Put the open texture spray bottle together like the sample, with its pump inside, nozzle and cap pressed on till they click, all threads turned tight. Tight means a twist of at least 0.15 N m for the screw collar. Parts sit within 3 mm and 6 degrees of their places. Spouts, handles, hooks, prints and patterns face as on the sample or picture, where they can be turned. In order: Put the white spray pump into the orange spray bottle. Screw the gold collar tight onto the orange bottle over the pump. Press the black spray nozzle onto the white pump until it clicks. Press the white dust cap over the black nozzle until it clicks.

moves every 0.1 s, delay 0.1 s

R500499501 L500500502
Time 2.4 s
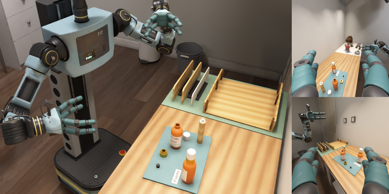C537 R449663437588507546546504411112t519434631i519566631m481566631r481434631e369695472 L516624522500507400400506501112t519566631i519434631m481434631r481566631e526686615

R500497501 L499497502
R500490502e500491500 L499491501e500491500
R499482502e500482500 L499482501e500483500
R499473502e500475499 L500473502e500475499
R499469501e501473498 L500469502e502472498
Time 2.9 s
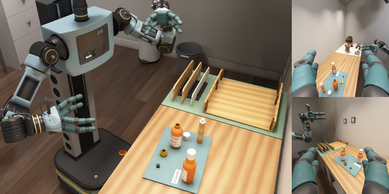C537 R449660437588507546546505411112t519434631i519566631m481566631r481434631e369692472 L516621522500507400400506500112t519566631i519434631m481434631r481566631e526683615

R500470501e501473498 L500470502e502472498
R500473501e501474499 L500473501e501474499
R500474502e500475500 L500475501e500475500
R499475502e500475500 L499475502e499476500
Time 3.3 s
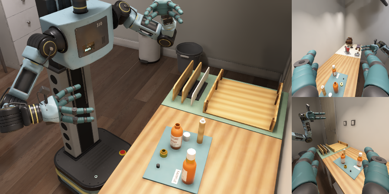C537 R449649437588507546546505411112t519434631i519566631m481566631r481434631e370682471 L516611522500507400400506501112t519566631i519434631m481434631r481566631e526673614

R499477502e500476501 L499478502e498478502
R500484501e500481502 L499484502e497484503
R500492501
hold
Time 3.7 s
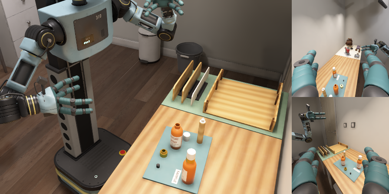C537 R449641437588507546546504411112t519434631i519566631m481566631r481434631e369674472 L516603522500507400400506500112t519566631i519434631m481434631r481566631e526665615

hold
hold
hold
hold
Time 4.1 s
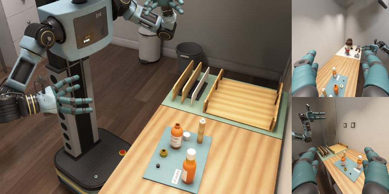C537 R449641437588507546546505411112t519434631i519566631m481566631r481434631e369673472 L516603522500507400400506501112t519566631i519434631m481434631r481566631e526664615

B507499509
B520498524
B533498540
L507503497 B541498550
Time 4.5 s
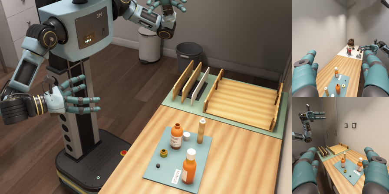C537 R458640436586506550550504414112t519434631i519566631m481566631r481434631e375673468 L520602524505507400400507496112t519566631i519434631m481434631r481566631e527664616

B543497553
B539497548
B529498536
B515499518
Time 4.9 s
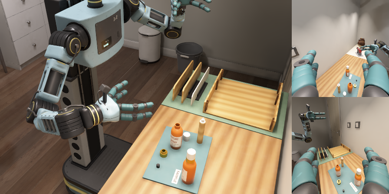C537 R495642431578507563563505422112t519434631i519566631m481566631r481434631e406673452 L544603528519508402402506481112t519566631i519434631m481434631r481566631e534664621

hold
hold
hold
hold
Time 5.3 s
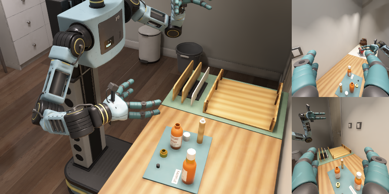C537 R497640433577507564564504423112t519434631i519566631m481566631r481434631e413673449 L544602530521507402402506479112t519566631i519434631m481434631r481566631e535664622

hold
hold
hold
hold
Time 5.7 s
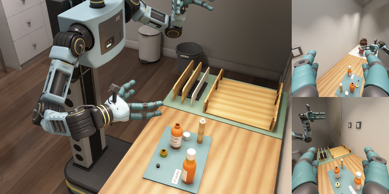C537 R498641432576507564564505423112t519434631i519566631m481566631r481434631e413673449 L546603529521507403402506479112t519566631i519434631m481434631r481566631e535664622

hold
hold
R506506507506501505500t500502500i500498500m500498500r500502500 L500506498t500498500i500503500m500503500r500497500
R512513515513501511500t500512500i500488500m500488500r500512500 L500514495t500488500i500512500m500512500r500488500
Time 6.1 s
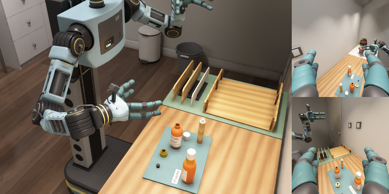C537 R498641432577507564564505423112t519434631i519566631m481566631r481434631e413673449 L545603529521507403402506479112t519566631i519434631m481434631r481566631e535664622

R520521525524502520500 L502523490t500488500i500512500m500512500r500488500
R526526533532503526500t500511500i500489500m500489500r500511500 L506530485t500489500i500511500m500511500r500489500
R530528537538504531500t500511499i500490499m500490499r500510499 L507538482500500501500i500503500m500503500r500497500
R531528537540504533500t500511500i500489500m500489500r500511500 L505543481t500488501i500519501m500519501r500481501
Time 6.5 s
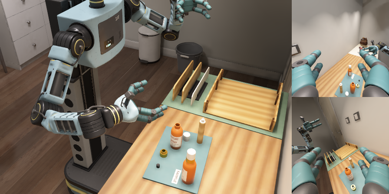C537 R506649441577507564556543429090t519447631i519553632m481553632r481447632e411675451 L547612525521507402402506480090t519553631i519446631m481446631r481554631e532669623

R531525536541504534500t500511500i500489500m500489500r500511500 L501546482t500496500i500504500m500504500r500496500
R531523535541504534500t500512500i500488500m500488500r500512500 L498547483i500503499m500503499r500497499e476526502
R531521533539506535500t500512500i500489500m500489500r500511500 L495548485t500487499i500517499m500517499r500483499
R530519531535507536500t500512500i500489500m500489500r500511500 L492549487500500501500t500501499i500498499m500498499r500502499
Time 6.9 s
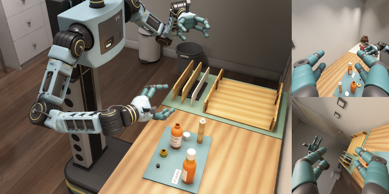C537 R517658453576507564524589461063t519462631i519541631m481541631r481459631e409676452 L547628518521507402402505480078t519547632i519453632m481453632r481547632e525677624

R528516528530510536500t500505500i500489500m500489500r500511500 L489549489
R526514525526512535500t500505500i500495500m500495500r500505500 L487548491
R524512522522513532500i500495500m500495500r500505500 L484547493500499501500t500503500
R522511519519514530500t500510498i500487497m500487497r500513497 L482547495i500498500m500498500r500502500
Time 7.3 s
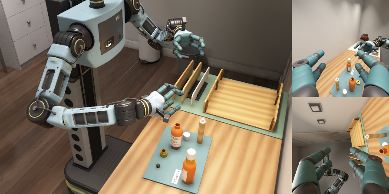C537 R528664463578518559479598497044t519470631i519531631m481531631r481469631e411669447 L544646514521507402402504479078t519548631i519453631m481453631r481547631e515685626

R521510517517514527500t500501499i500498499m500498499r500502499 L479547496499499501500
R520509515515515525500t500499500 L478546497499499500500
R519508515514515523500i500504501m500504501r500496501 L479547497499498500500
R518508514513516522500 L481547495499497501500
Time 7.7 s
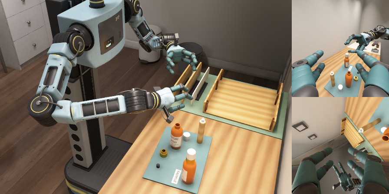C537 R535669469579533552450584522038t519473631i519527630m481527630r481473630e415661441 L537663512522506403403503478080t519548631i519452631m481452631r481548631e503691630

R518509513513516522500 L483548492499497501500
R518509512512517521500 L486548490499497501500e468510495
R519510512512518521500 L489549489499497500500e468510490
R519510512512520521500 L490549488499497500500e470509488
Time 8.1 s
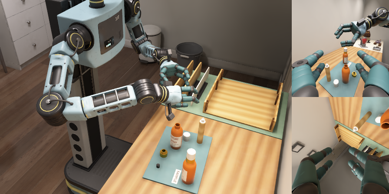C537 R542672473578547542437563545040t519472631i519528631m481528631r481472631e423659439 L531680508526505404403502474080t519548631i519452631m481452631r481548631e491695631

R520512513513522522500 L491548487499496500500e477507487
R521514514513525522500 L491548486499496500500e485506486
R523516514513529523500 L492548485499496500500e493505486
R524518514513533524500 L493548484498496501500
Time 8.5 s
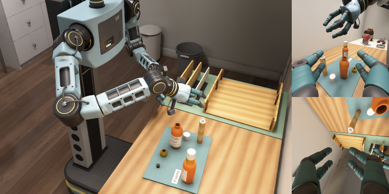C537 R550678477573562530439537571040t519472631i519528631m481528631r481472631e436661441 L528697503531503405405502469080t519548631i519452631m481452631r481548631e482697627

R525521514513538524500 L494548483498496501500
R525524513512542524500 L495546481498496501500
R523527512511545522500 L497543480499496500500e512502474
R519529510509544519500 L499538480499496500500
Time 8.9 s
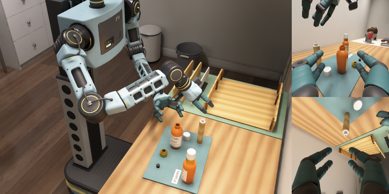C537 R559686481561579510472510596040t519472631i519528631m481528631r481472631e454665448 L527714496535500406406500465080t519548631i519452631m481452631r481548631e483699620

R513528508507535513500 L501529482
R508525506504524508500 L502520485
R503516503502513504500 L501510491
R500508502
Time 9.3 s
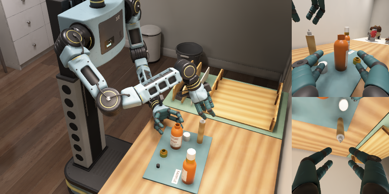C537 R563696483548587494511500599040t519472631i519528631m481528631r481472631e467666459 L528724490538499408408500462080t519548631i519452631m481452631r481548631e488699611

hold
hold
hold
L500500500
hold
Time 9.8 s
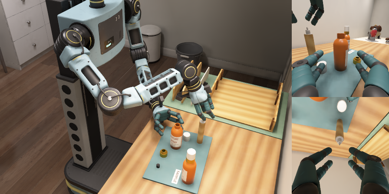C537 R563697483548588493514500599040t519472631i519528631m481528631r481472631e467667460 L528725489538500408408500462080t519548631i519452631m481452631r481548631e488699610

R499499500
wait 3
R499499501 L499499501
hold
L499499502
R499499501
L499499501
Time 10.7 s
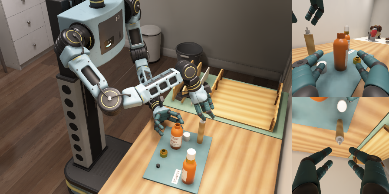C537 R563697483548588494514500599040t519472631i519528631m481528631r481472631e467667460 L528725489538500408408500462080t519548631i519452631m481452631r481548631e488699610

hold
hold
R499506500t500505500i500495500m500495500r500505500 L503499493t500495500i500505500m500505500r500495500
R499513499 L506498485
R499518499t500505500i500495500m500495500r500505500 L509498478t500495500i500505500m500505500r500495500
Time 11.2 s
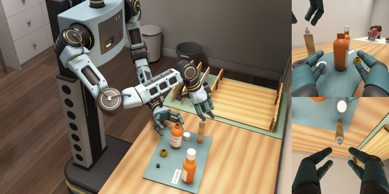C537 R563698483548588493514500599036t519474631i519526631m481526631r481474631e467667460 L528725488538500408408500462076t519546631i519453631m481453631r481546631e488699609

R499518500t500505500i500495500m500495500r500505500 L509498475t500495500i500505500m500505500r500495500
R499512501t500505500i500495500m500495500r500505500 L508498477t500495500i500505500m500505500r500495500
R499505501t500505500i500495500m500495500r500505500 L507498481t500495500i500505500m500505500r500495500
Rt500505500i500495500m500495500r500505500 L505499488t500495500i500505500m500505500r500495500
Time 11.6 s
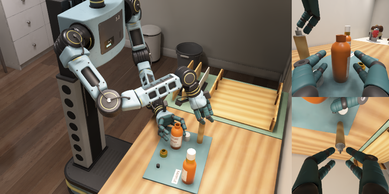C537 R563704483548588494514500599024t519481631i519520631m481520631r481480631e466669461 L532724480538500408408500462064t519540631i519459631m481459631r481541631e492698601

Rt500505500i500495500m500495500r500505500 Lt500495500i500505500m500505500r500495500
Rt500505500i500495500m500495500r500505500 Lt500495500i500505500m500505500r500495500
Rt500505500i500495500m500495500r500505500 Lt500495500i500505500m500505500r500495500
Rt500505500i500495500m500495500r500505500 Lt500495500i500505500m500505500r500495500
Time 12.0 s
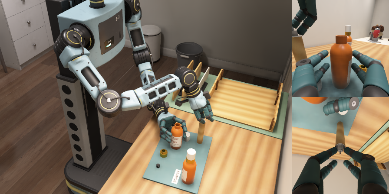C537 R563704483548588494514500599012t519487631i519515631m481515631r481485631e466669461 L533724477538500408408500462053t519534631i519464631m481464631r481536631e493697597

Rt500501500i500498500m500495500r500505500 Lt500495500i500505500m500505500r500495500
Rt500499500i500500499m500495500r500505500 Lt500495500i500505500m500505500r500495500
Ri500500499m500495500r500505500 Lt500501500i500501500m500501500r500495500
Rm500495500r500505500 Lt500501500r500495500
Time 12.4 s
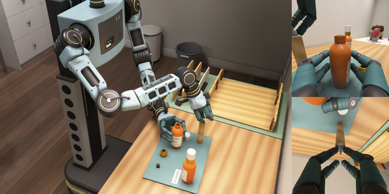C537 R563704483548588494514500599011t519487631i519514631m481509631r481491631e466669461 L533724477538500408408500462046t519530631i519468631m481468631r481531631e493697597

R499498501t500502500i500499500m500499500r500501500 Lt500491498i500514497m500514497r500487497
R499490501t500510496i500486495m500488494r500512494 Lt500481495i500527492m500528492r500474492
R499479501t500518491i500474487m500476485r500524485 Lt500475491i500538485m500538485r500464484
R500465501t500523487i500466479m500469478r500531478 Li500536486m500536486r500464485
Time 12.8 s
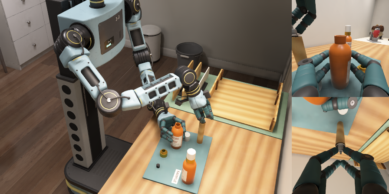C537 R563702483548588493514500599008t519489631i519513631m481506630r481494630e466669461 L533724477538500408408500462042t519528631i519470631m481470631r481529631e493697597

R500454501t500521488 Lr500465485
R500446501t500520489 Lt500477493
R498443501
R493445499
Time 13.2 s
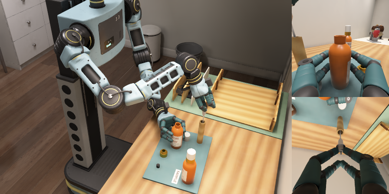C537 R563686483548588493514500599006t519490630i519512631m481505630r481495630e469664459 L533724477538500408408500462041t519528630i519470631m481470631r481528631e493697597

R484450497500501500500
R468461493500502500500
R453473490500503500500
R444485487500504500500e466501473
